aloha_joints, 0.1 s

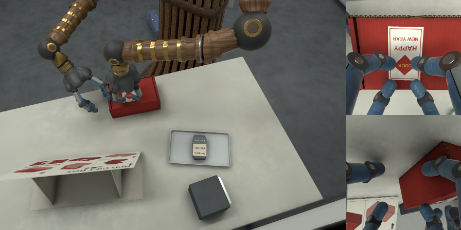R joints 26 14 -37 74 51 -79 -113, 626 -27 55, 1 68 -74, -45 66 60, 89, tips 0 -53 179, 52 0 179, -1 56 179, -52 0 179. L joints 42 54 -109 97 58 -76 64, 549 78 108, -8 -9 -99, -100 -1 9, 40, tips 0 30 179, 30 0 179, 0 -30 179, -30 0 179. Torso joints 591. Base. Camera 956 561 992, -41 -26 -87, -54 84 0
[0.739, 0.943, -1.903, 1.689, 1.009, -1.332, 1.114, 0.20, 0.000, 0.030, 0.179, 0.030, 0.000, 0.179, 0.000, -0.030, 0.179, -0.030, 0.000, 0.179, 0.455, 0.247, -0.652, 1.284, 0.893, -1.382, -1.972, 0.45, 0.000, -0.053, 0.179, 0.052, 0.000, 0.179, -0.001, 0.056, 0.179, -0.052, 0.000, 0.179, 0.591, 0.000, 0.000, 0.000]

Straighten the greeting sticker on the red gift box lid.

[0.739, 0.940, -1.905, 1.685, 1.007, -1.329, 1.112, 0.21, 0.000, 0.030, 0.179, 0.030, 0.000, 0.179, 0.000, -0.030, 0.179, -0.030, 0.000, 0.179, 0.452, 0.243, -0.657, 1.288, 0.873, -1.373, -1.965, 0.38, 0.000, -0.052, 0.179, 0.053, 0.000, 0.179, 0.002, 0.047, 0.179, -0.052, 0.000, 0.179, 0.590, 0.000, 0.000, 0.000]
